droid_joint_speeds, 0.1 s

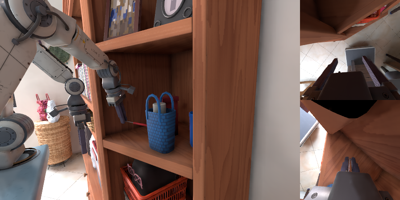R joints -43 23 92 -2 44 -81, 672 168 81, 28 22 -93, 77 53 36, 9. L joints -5 -8 146 0 41 5, 489 165 6, 0 0 -100, 0 -100 0, 80. Torso joints 649. Camera 453 -459 272, 50 85 -16, 86 -51 -5

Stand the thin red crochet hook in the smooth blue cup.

[0.02, -0.62, 0.54, 0.07, -0.81, 0.28, 1.00, 0.01, 0.01, 0.00, 0.00, 0.00, -0.01, 0.00, 0.000]
